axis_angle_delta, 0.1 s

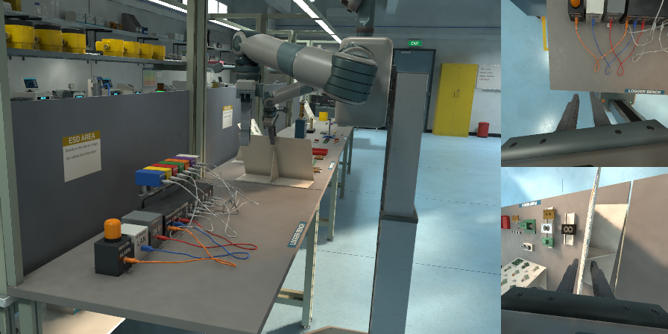R 520 -728 1042, -3 -48 -88, 6 87 -48, 30. L 333 496 1220, 0 0 -100, 20 -98 0, 27. Base. Camera -6 1685 1405, 26 -94 -21, -96 -27 4

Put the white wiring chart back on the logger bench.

right position: 0.1 -0.4 -0.9; rotation: 0.11 0.98 -0.15 0.1
left position: 0.0 0.0 0.0
base: 0.0 0.0 0.0
